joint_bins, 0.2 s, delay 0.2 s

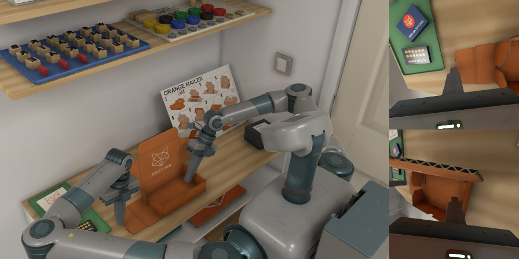R joints 93 48 -102 112 -78 53 -120, 565 -126 38, 3 49 -87, -2 -87 -49, 0. L joints 86 37 -88 108 85 -95 69, 574 189 30, 1 8 -100, -3 -100 -8, 0. Torso joints 579. Base. Camera -249 641 1055, 59 -57 -57, -69 -72 2

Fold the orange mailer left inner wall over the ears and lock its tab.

128 128 128 128 128 128 128 0 127 128 128 128 127 129 128 0 128 128 128 128
